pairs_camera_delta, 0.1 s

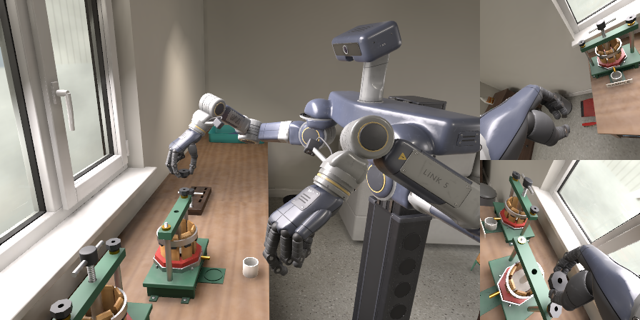R -184 39 1068, -1 95 31, -87 14 -48, 29, tips 15 23 125, 24 67 126, 6 68 125, -10 43 56, -22 42 51. L 83 170 546, -1 95 31, 93 -10 36, 16, tips 15 -31 125, 24 -63 125, 6 -63 125, -10 -41 66, -21 -39 60. Base. Camera 735, 1 -95 -31

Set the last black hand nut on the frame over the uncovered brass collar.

R: position x=-7 y=+10 z=-47 rotation rx=+0.2 ry=-8.7 rz=-2.9 grip=-15 thumb thumb_x=+1 thumb_y=+16 thumb_z=-4 index index_x=-1 index_y=-9 index_z=-2 middle middle_x=+0 middle_y=-8 middle_z=-3 ring ring_x=+0 ring_y=+0 ring_z=+0 little little_x=+0 little_y=+0 little_z=+0 | L: position x=+0 y=+0 z=+0 grip=+1 thumb thumb_x=+0 thumb_y=-1 thumb_z=+0 index index_x=+0 index_y=+0 index_z=+0 middle middle_x=+0 middle_y=-1 middle_z=+0 ring ring_x=+0 ring_y=+0 ring_z=+0 little little_x=+0 little_y=+0 little_z=+0 | base forward=+0 left=+0 turn_left=+0.0
